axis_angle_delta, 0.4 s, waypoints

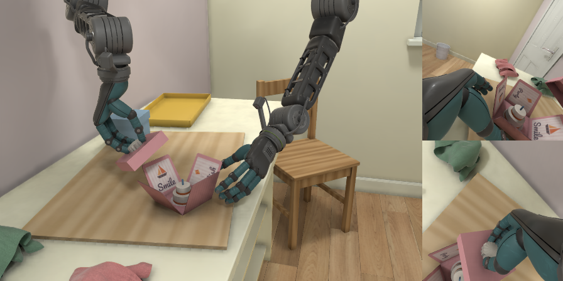R 382 -172 147, 0 56 -83, -4 -83 -56, 28, tips 15 25 124, 21 68 125, 4 69 125, -12 63 122. L 371 12 56, 12 -84 -53, -99 -14 0, 96, tips 15 8 124, 21 -103 125, 4 -102 126, -12 -103 121. Base. Camera 1108 81 448, -92 -11 -38, -10 99 -4

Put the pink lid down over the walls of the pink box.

right position: 2.3 -0.3 -1.2; rotation: 0.54 -0.07 0.84 10.7; gripper: 1.3; thumb: 0.2 2.4 -0.7; index: -0.1 -1.5 -0.4; middle: 0.0 -0.9 -0.3; ring: 0.0 0.0 0.0
left position: 0.0 0.0 0.0; rotation: 0.23 0.95 0.22 0.1; gripper: 9.6; thumb: 0.0 0.0 0.0; index: 0.0 0.0 0.0; middle: 0.0 0.0 0.0; ring: 0.0 0.0 0.0
base: 0.0 0.0 0.0
